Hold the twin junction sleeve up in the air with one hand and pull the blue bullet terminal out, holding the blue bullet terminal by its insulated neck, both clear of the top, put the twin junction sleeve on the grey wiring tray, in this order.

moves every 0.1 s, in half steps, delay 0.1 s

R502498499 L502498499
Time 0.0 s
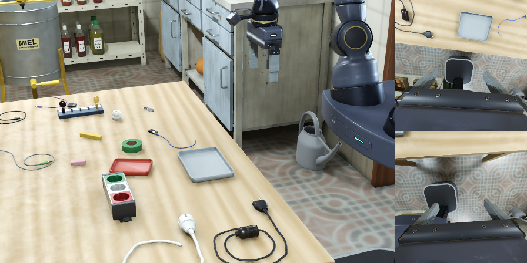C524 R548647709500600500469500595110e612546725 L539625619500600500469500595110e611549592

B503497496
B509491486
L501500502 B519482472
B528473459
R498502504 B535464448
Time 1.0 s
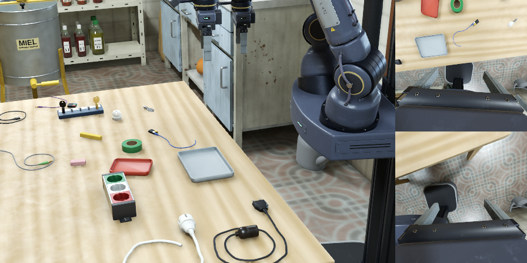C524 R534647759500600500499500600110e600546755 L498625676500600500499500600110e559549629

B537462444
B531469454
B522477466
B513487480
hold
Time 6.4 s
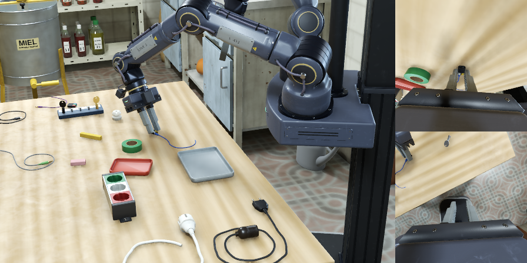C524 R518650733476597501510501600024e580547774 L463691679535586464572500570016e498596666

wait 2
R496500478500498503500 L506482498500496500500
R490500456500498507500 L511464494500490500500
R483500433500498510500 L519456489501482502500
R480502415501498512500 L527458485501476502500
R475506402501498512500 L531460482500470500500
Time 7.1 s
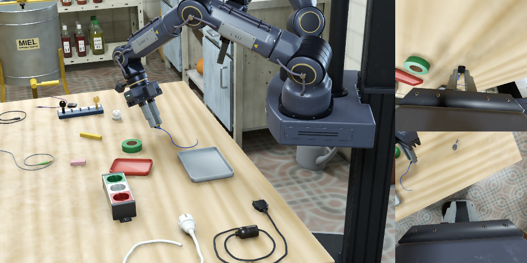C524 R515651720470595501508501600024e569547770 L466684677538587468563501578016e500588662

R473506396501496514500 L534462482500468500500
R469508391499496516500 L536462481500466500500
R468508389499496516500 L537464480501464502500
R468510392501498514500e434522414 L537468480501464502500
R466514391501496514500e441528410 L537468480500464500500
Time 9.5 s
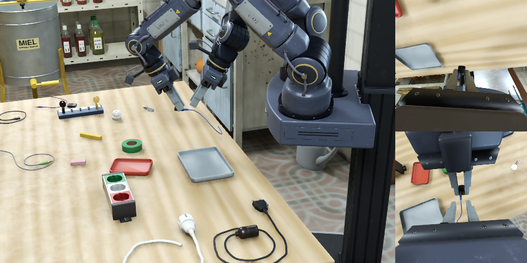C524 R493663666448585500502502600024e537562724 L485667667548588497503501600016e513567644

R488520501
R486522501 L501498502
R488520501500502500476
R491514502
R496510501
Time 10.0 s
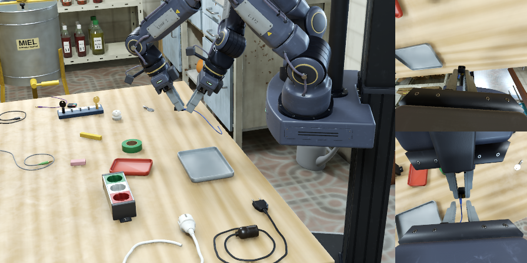C524 R490668666447585500503502600024e535565722 L485667667548588497503501600016e513567644

R498504501
hold
R501498502
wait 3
R506498501
R510500500
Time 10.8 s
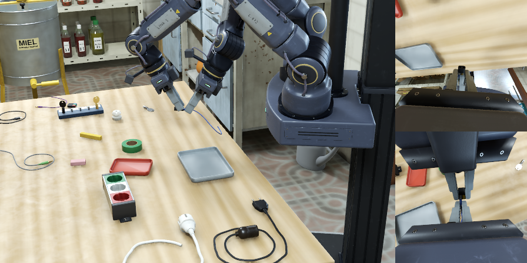C524 R489669666447585500503502600004e534566721 L485667667548588497503501600016e513567644

R516500501
R520500500
R526498501
R530500500
R534500499
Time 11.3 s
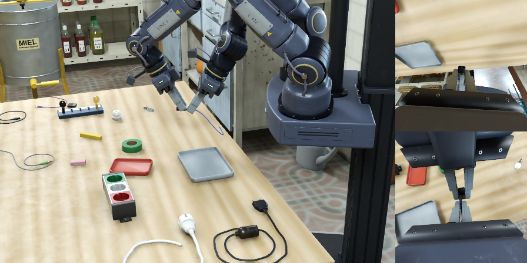C524 R491669666446584501504502600004e535565720 L487667667550587497503501600016e513567644

R539500499
R536498498
R518498501
R508500501
R506500501
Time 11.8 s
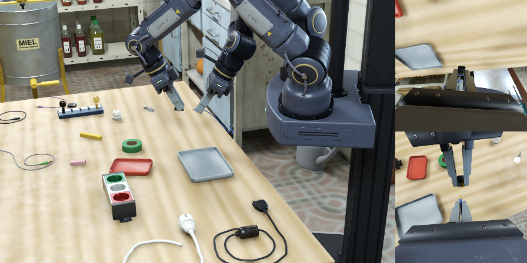C524 R497669666447585500503502600004e537563719 L485667667547588497503501600016e513567644

hold
hold
hold
hold
R501498502
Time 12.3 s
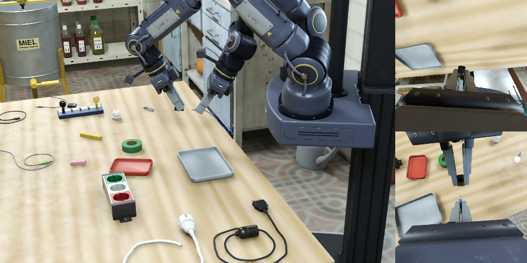C524 R498670666447585500503502600004e537563719 L485667667548588497503501600016e513567644

hold
hold
L492500489500498500500
L484502475
L496506451
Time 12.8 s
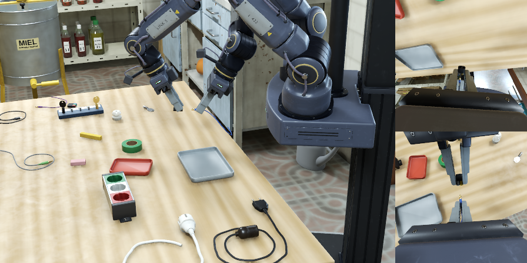C524 R498669666447585500503502600004e537563719 L483667665548588498502501600016e513567643

R501500502 L516508434500498500500
R492502503500504497500 L534512418502496499500
R480504507500510493500 L545516412
R467508512496516488500 L551520410499498498500
R459510515495518486500e462526523 L553522416499498498500
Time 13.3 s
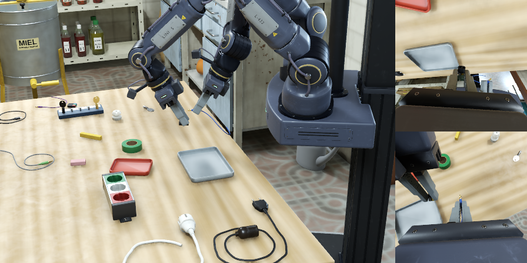C524 R493671667451587503510502599004e534566721 L491672643548587500500500600016e517565632

R449512518495522484500 L554528418500498497500
R443516520496526481500 L553532424
R441520518495526479500 L544534438499498498500
R440522520495528479500 L536536451
R444524519494526482500 L523534473500498500500
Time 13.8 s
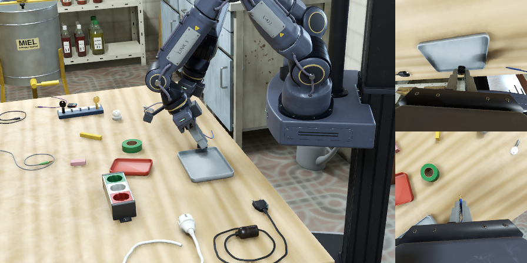C524 R480675671467594508530502595004e525574725 L502680626550587501498500600016e519565624

R446528518495524484500 L513530488
R455534516495520484500 L506518495
R465536513496516488500
R479532508498510494500
R491524504500506497500
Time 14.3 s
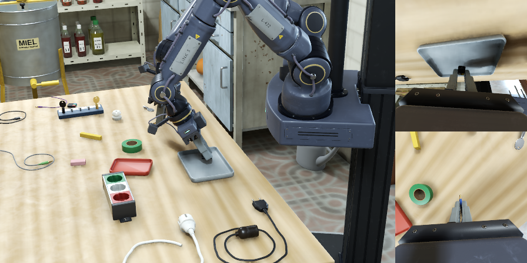C524 R467684675483598509549500587004e515588726 L504685623550587501498500600016e517568622

R497514502499502498500
R500506503
hold
hold
hold
R501508502 L503508500
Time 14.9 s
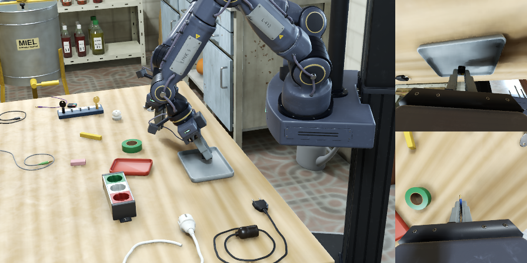C524 R466687675484598509549500587004e514590726 L504685623550587501498500600016e517567622

R501518502500502500500e492518499 L501518502500502500500
R501520502 L500520500
R501516502 L501518502
R501510502 L503512500
R503506500 L501508502
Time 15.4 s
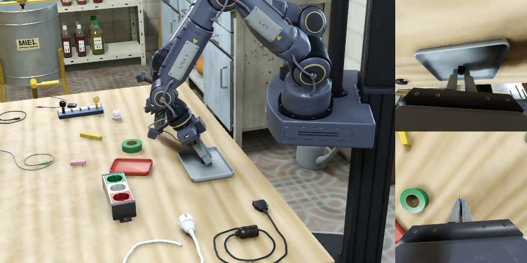C524 R466691675484598509550500587004e513593726 L504689622550587501499500600016e514570622

R503502500
hold
hold
R502498503500500500518 L503498500500500500516
hold
hold
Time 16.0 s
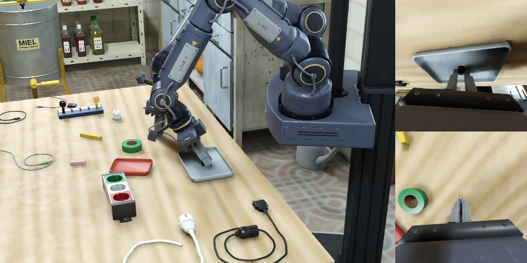C524 R466692675484598509550500587004e513594726 L504690622550587501499500600016e513571622

R503500500
hold
hold
R501494502 L502496503
R501484502 L501484502
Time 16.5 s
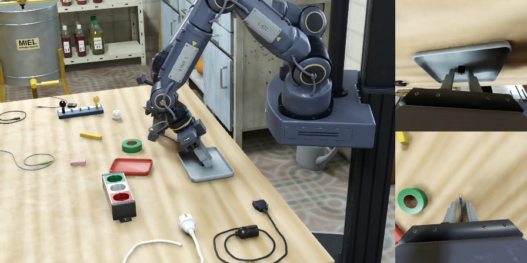C524 R466692675484598509550500587022e513594726 L504690622550587501498500600032e513571622

R503470500 L498470501
R506452501 L494452502
R507438500 L490440503
R509426498 L484430502
R508424497 L481428501
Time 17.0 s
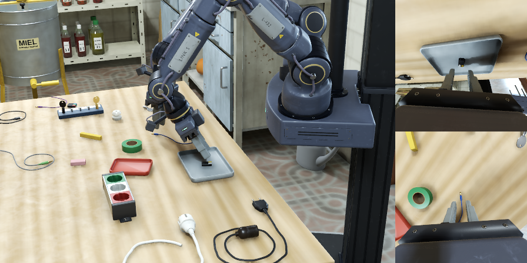C524 R467683675484598509550500587022e515588727 L503681622550587501498500600032e518566623

R508434497e513476510 L483436500
R506450498 L486452501
R506472501 L491474502
L498490501
hold
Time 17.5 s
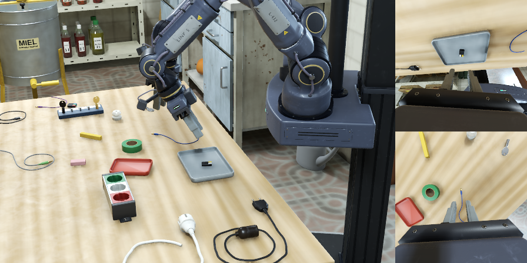C524 R468668674484598509550500587022e518581729 L498667622550587501499500600032e524561623

hold
hold
R501498502
L501498502
hold
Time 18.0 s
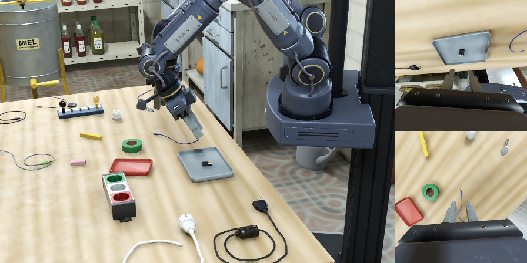C524 R468668674484598509550500586022e518582729 L498667622550587501499500600032e524561623

hold
hold
hold
hold
hold
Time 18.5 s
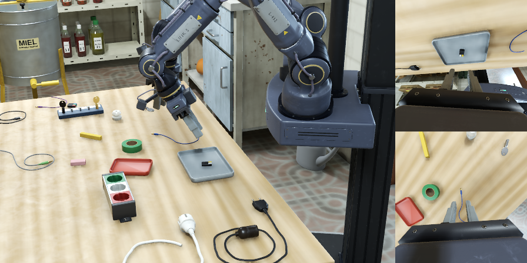C524 R468668674484598509550500587022e518582729 L498667622550587501498500600032e524561623

done
